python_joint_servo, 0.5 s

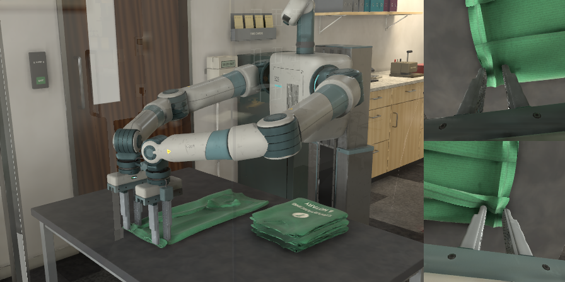R joints 81 -5 -93 45 85 -81 -55, 730 68 18, 0 1 -100, 96 27 0, 29. L joints 80 32 -92 81 82 -81 -23, 687 205 17, 0 1 -100, -96 -28 0, 29. Torso joints 666. Base. Camera 1114 1440 610, -42 -88 -23, -90 44 -2
right.servo_j([1.409, -0.087, -1.630, 0.781, 1.487, -1.415, -0.969])
right.gripper.move(0.029)
left.servo_j([1.398, 0.553, -1.613, 1.420, 1.433, -1.420, -0.406])
left.gripper.move(0.029)
torso.move(0.666)
base.move(0.000, 0.000, 0.000)

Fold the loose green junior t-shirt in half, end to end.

right.servo_j([1.405, -0.074, -1.629, 0.809, 1.486, -1.417, -0.955])
right.gripper.move(0.016)
left.servo_j([1.392, 0.555, -1.615, 1.431, 1.434, -1.422, -0.397])
left.gripper.move(0.017)
